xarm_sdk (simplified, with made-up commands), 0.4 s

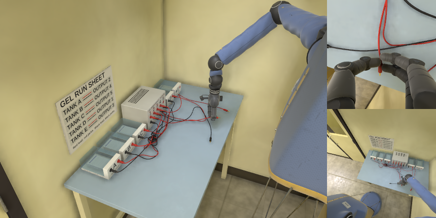R 580 -477 40, 0 0 -100, 45 -89 0, 0, tips 0 -13 159, 15 5 160, -15 12 160. Base. Camera 136 843 1016, 43 -71 -55, -86 -51 -2
arm.set_servo_cartesian([579.5, -476.6, 39.8, -179.9, 0.1, 26.8])
arm.set_gripper_position(0)
arm.move_thumb(0.0, -13.0, 158.9)
arm.move_index(15.2, 5.4, 159.5)
arm.move_middle(-15.2, 11.6, 159.7)
base.move(0.0, 0.0, 0.0)

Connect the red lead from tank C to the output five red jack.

arm.set_servo_cartesian([599.0, -473.1, 81.5, -180.0, 0.2, 18.8])
arm.set_gripper_position(3)
arm.move_thumb(0.0, -7.6, 156.0)
arm.move_index(15.2, 2.4, 158.5)
arm.move_middle(-15.2, 6.3, 158.0)
